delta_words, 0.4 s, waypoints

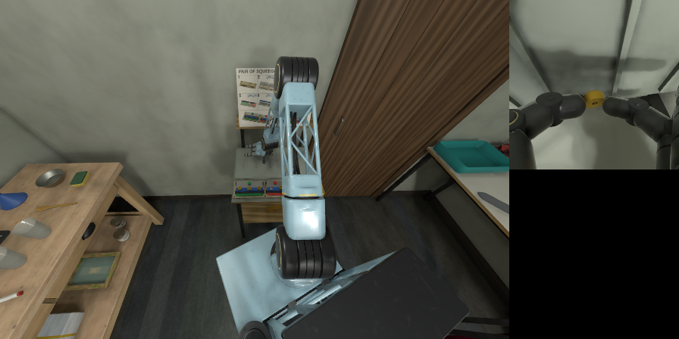R 46 888 867, -14 84 52, -98 -18 3, 17, tips 0 -21 158, 30 106 171, 0 19 160, -30 109 170. Camera 937, 0 78 63, 100 0 0

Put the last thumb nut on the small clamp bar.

R right 29 up 4 near 116 tipnear 2 cw 22 close 15t500506497i500503498m500490494r500495503
